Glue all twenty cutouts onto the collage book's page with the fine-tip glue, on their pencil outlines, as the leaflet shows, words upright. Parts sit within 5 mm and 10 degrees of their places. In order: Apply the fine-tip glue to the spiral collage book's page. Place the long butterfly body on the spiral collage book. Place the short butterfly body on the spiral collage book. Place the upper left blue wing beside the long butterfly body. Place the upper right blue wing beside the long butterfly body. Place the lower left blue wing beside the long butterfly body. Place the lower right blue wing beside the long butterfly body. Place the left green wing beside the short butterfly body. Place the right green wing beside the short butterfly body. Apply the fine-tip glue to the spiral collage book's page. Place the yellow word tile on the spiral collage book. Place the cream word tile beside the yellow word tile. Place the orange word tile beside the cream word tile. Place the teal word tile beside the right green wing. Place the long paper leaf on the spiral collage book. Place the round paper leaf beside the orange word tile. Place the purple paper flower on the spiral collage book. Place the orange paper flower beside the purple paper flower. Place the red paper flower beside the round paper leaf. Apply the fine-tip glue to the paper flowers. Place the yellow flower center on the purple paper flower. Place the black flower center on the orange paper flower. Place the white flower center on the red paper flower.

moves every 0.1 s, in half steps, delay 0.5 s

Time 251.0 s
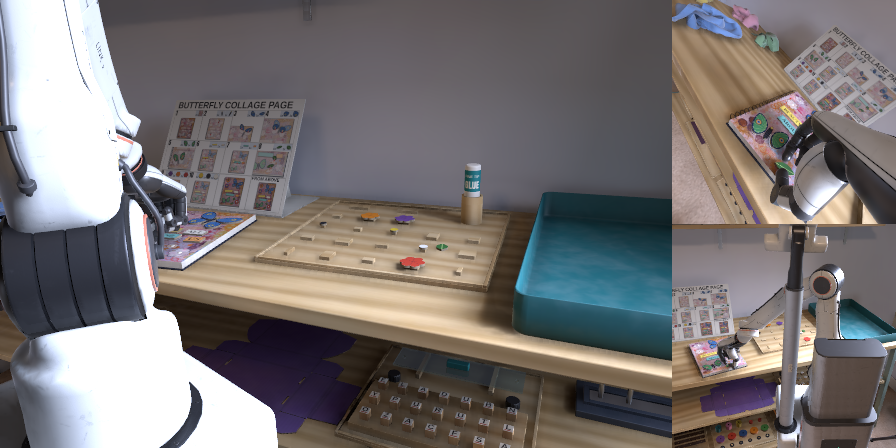C518 R410587472500600500499500600005t525548655i526586657m509562602r486557590l469556581e440455364

R553470499500522500500
R573478498500532500500
R583484497500536500500
R586488496498538499500
R586492496498538499500
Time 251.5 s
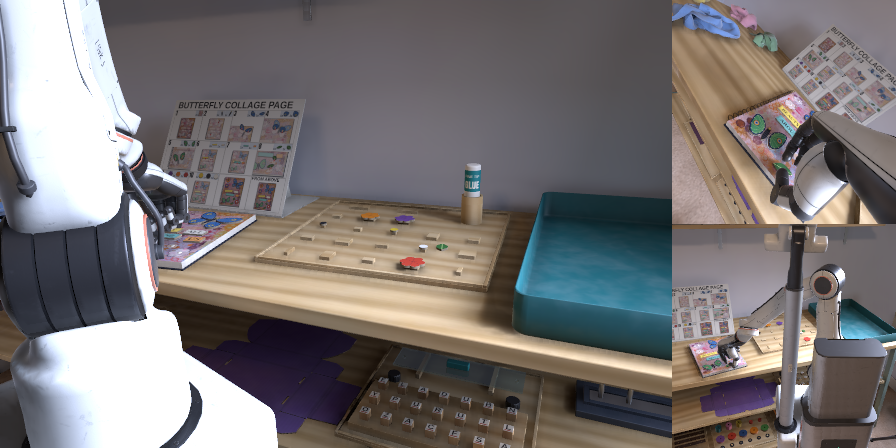C518 R411585472500600500501500600004t525548655i525586657m509562605r486557594l470556584e441455363

R588492497499538497500
R586492496499536497500
R588492497499538497500
R588494497499538497500
R587496499500538496500
